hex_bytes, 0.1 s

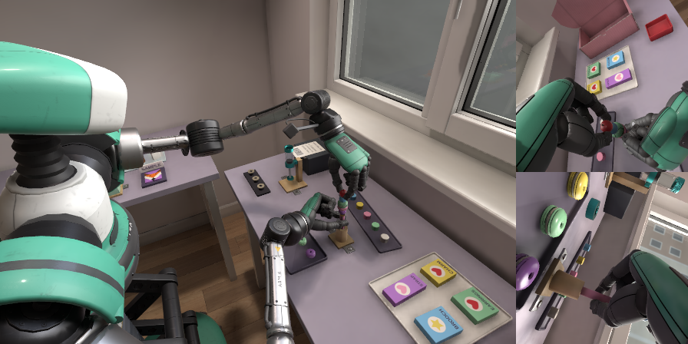R 160 524 501, 94 34 4, -4 -1 100, 0, tips 16 35 124, 16 55 125, 6 45 63, -10 43 56, -22 42 51. L 159 432 500, 0 100 0, -63 0 78, 4, tips 11 -32 125, 20 -57 126, 6 -45 77, -9 -40 68, -21 -39 61. Base. Camera 603, -6 57 82, 99 11 0

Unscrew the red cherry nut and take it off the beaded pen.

800800800800800800FEA800800800800800800800800800800800800800800800800800800800800800FFF80F7FB7FD800800800800800800800800800800800800800800800
